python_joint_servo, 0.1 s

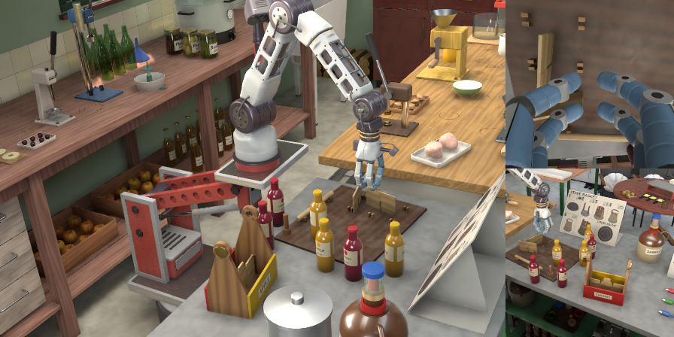R joints 14 24 111 -2 44 79, 780 -127 144, 0 -2 -100, -3 -100 2, 15, tips 18 -16 147, 18 16 147, -18 16 146, -18 -16 146. Torso joints 385. Base. Camera 1475 -1805 1110, -50 75 -44, 85 52 -8
arm.servo_j([0.244, 0.424, 1.939, -0.029, 0.772, 1.381])
arm.gripper.move(0.015)
arm.move_thumb(0.018, -0.016, 0.147)
arm.move_index(0.018, 0.016, 0.147)
arm.move_middle(-0.018, 0.016, 0.146)
arm.move_ring(-0.018, -0.016, 0.146)
torso.move(0.385)
base.move(0.000, 0.000, 0.000)

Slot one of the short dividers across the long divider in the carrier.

arm.servo_j([0.156, 0.440, 1.964, -0.003, 0.736, 1.598])
arm.gripper.move(0.016)
arm.move_middle(-0.018, 0.015, 0.146)
